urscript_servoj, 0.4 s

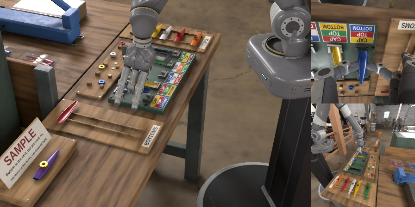R joints 21 28 11 120 -15 33 -70, 532 -88 39, 8 1 -100, 56 83 6, 17, tips 0 -22 158, 30 111 168, 0 18 160, -30 110 168. Torso joints 793. Base. Camera 790 1213 976, -19 -78 -60, -97 23 1
servoj([0.3623, 0.4866, 0.1842, 2.0898, -0.2639, 0.5783, -1.2260])
rq_move(227)
set_thumb([0.000, -0.022, 0.158])
set_index([0.030, 0.111, 0.168])
set_middle([0.000, 0.018, 0.160])
set_ring([-0.030, 0.110, 0.168])
set_torso([0.793])
set_base([0.000, 0.000, 0.0000])

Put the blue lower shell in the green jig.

servoj([0.3624, 0.4884, 0.1825, 2.0899, -0.2661, 0.5805, -1.2293])
rq_move(252)
set_thumb([0.000, -0.020, 0.157])
set_middle([0.000, 0.015, 0.159])
set_base([0.000, 0.000, -0.0004])
